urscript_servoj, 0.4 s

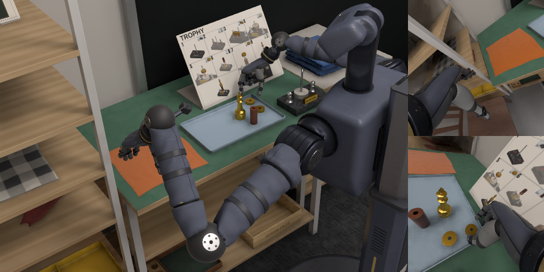R joints 60 47 -54 80 90 -64 -4, 613 -218 833, -19 29 -94, 85 53 -1, 29, tips 15 17 125, 15 77 125, 6 44 74, -10 40 66, -22 39 60. L joints 5 70 36 119 76 -100 17, 408 454 1009, 0 0 -100, -100 0 0, 96, tips 15 12 123, 21 -106 124, 4 -106 125, -13 -107 122, -28 -104 102. Torso joints 580. Base. Camera -546 1112 1918, 59 -55 -59, -71 -70 -6
servoj([1.0444, 0.8166, -0.9430, 1.3994, 1.5688, -1.1131, -0.0614]) # right
rq_move(179) # right
set_thumb([0.015, 0.017, 0.125]) # right
set_index([0.015, 0.077, 0.125]) # right
set_middle([0.006, 0.044, 0.074]) # right
set_ring([-0.010, 0.040, 0.066]) # right
set_little([-0.022, 0.039, 0.060]) # right
servoj([0.0885, 1.2233, 0.6297, 2.0815, 1.3331, -1.7499, 0.2934]) # left
rq_move(0) # left
set_thumb([0.015, 0.012, 0.123]) # left
set_index([0.021, -0.106, 0.124]) # left
set_middle([0.004, -0.106, 0.125]) # left
set_ring([-0.013, -0.107, 0.122]) # left
set_little([-0.028, -0.104, 0.102]) # left
set_torso([0.580])
set_base([0.000, 0.000, 0.0000])

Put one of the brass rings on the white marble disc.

servoj([1.0422, 0.8115, -0.9452, 1.3967, 1.5606, -1.1036, -0.0598]) # right
set_middle([0.006, 0.044, 0.075]) # right
set_little([-0.021, 0.039, 0.060]) # right
servoj([0.0885, 1.2237, 0.6282, 2.0800, 1.3333, -1.7487, 0.2928]) # left
set_base([0.000, 0.000, -0.0002])
